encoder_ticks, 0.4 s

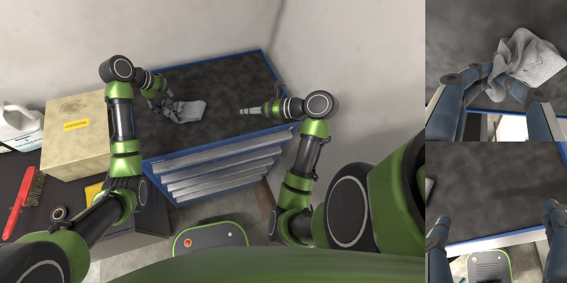R joints 25 -1 131 57 -105 86, 500 -270 705, 57 5 -82, -5 -99 -10, 126, tips 0 -75 145, 12 74 146, -12 74 147. L joints -6 24 99 43 -100 127, 600 80 683, 3 -10 -99, 25 -96 10, 0, tips 0 6 145, 12 -9 147, -12 -10 147. Torso joints 683. Base. Camera 97 -12 1311, 46 -8 -89, -18 -98 0
2327,2033,3543,2698,858,3024,126,0,-75,145,12,74,146,-12,74,147,1983,2325,3177,2539,911,3497,0,0,6,145,12,-9,147,-12,-10,147,683,0,0,2048

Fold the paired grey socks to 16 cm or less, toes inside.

2328,2032,3543,2699,857,3024,126,0,-75,145,12,74,146,-12,74,146,1832,2433,3054,2316,846,3540,0,0,-17,131,12,9,138,-12,10,137,683,0,0,2048
